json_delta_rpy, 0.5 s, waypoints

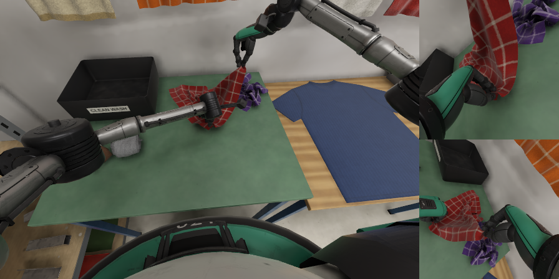R 612 -206 1090, 0 0 -100, 78 63 0, 0, tips 14 41 125, 25 50 125, 7 51 126, -10 42 57, -22 41 52. L 527 -78 892, 0 1 -100, -100 -3 0, 0, tips 15 -35 125, 25 -49 125, 6 -50 126, -10 -42 57, -22 -41 52. Base. Head -9 54. Camera 81 -11 1423, 56 -9 -83, -15 -99 0

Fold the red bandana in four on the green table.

{"right": {"position": {"x": -20.5, "y": -1.9, "z": 15.0}, "rotation": {"roll": 0.0, "pitch": -0.1, "yaw": -0.5}, "thumb": {"thumb_x": 0.8, "thumb_y": 10.4, "thumb_z": -3.2}, "index": {"index_x": -2.0, "index_y": -5.2, "index_z": -2.0}, "middle": {"middle_x": -0.6, "middle_y": -4.8, "middle_z": -2.3}, "ring": {"ring_x": -0.1, "ring_y": -0.3, "ring_z": 0.3}, "little": {"little_x": 0.3, "little_y": 0.0, "little_z": 0.0}}, "left": {"position": {"x": -5.4, "y": 31.2, "z": 60.0}, "rotation": {"roll": 0.0, "pitch": -0.7, "yaw": -9.8}, "thumb": {"thumb_x": 0.6, "thumb_y": -12.1, "thumb_z": -4.0}, "index": {"index_x": -1.7, "index_y": 5.0, "index_z": -2.7}, "middle": {"middle_x": -0.5, "middle_y": 5.7, "middle_z": -2.8}, "ring": {"ring_x": -0.1, "ring_y": -0.2, "ring_z": -0.2}, "little": {"little_x": 0.3, "little_y": 0.0, "little_z": -0.1}}, "base": {"forward": 0.5, "left": -0.4, "turn_left": 0.0}}
